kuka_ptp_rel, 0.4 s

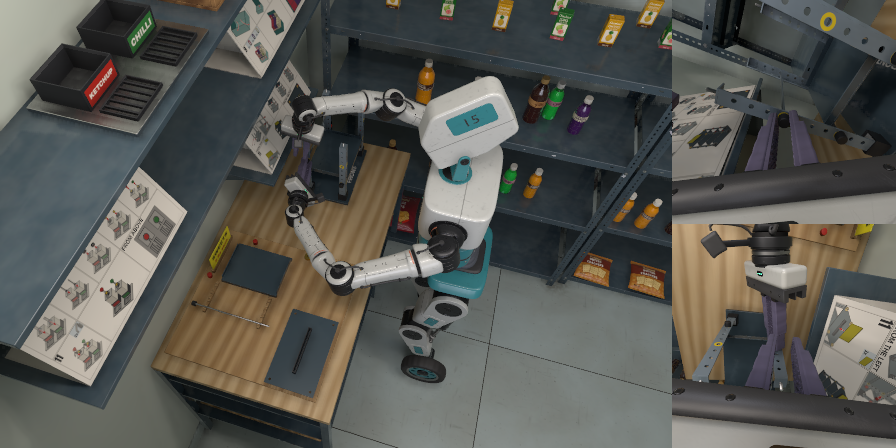R joints 118 -10 -101 30 -74 105 -50, 580 -26 335, 15 -14 -98, 99 -1 15, 22. L joints 76 28 -87 74 -12 33 -154, 586 -88 215, 17 -98 -11, -50 1 -87, 17. Torso joints 391. Base. Camera 120 1094 1727, 16 -53 -83, -96 -28 -1

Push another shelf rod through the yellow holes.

R: PTP_REL {A1 -0.01, A2 -0.05, A3 -0.01, A4 -0.07, A5 -0.01, A6 0.01, A7 -0.02}
L: PTP_REL {A1 0.06, A2 -0.39, A3 -0.04, A4 -0.20, A5 -0.12, A6 -0.18, A7 0.14}
L: GRIP(33.9)
